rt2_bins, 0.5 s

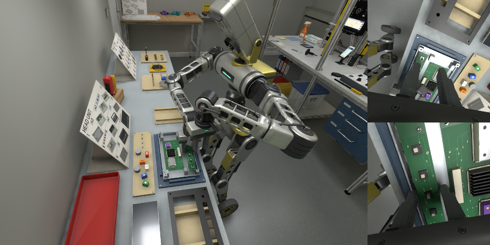R 347 126 894, 0 0 -100, 98 -19 0, 40. L 380 290 1093, 0 0 -100, 100 0 0, 28. Base. Camera 653 736 1645, -31 -70 -64, -93 37 5

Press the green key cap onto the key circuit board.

0 131 101 168 128 128 128 163 167 118 105 128 128 170 189 128 128 128
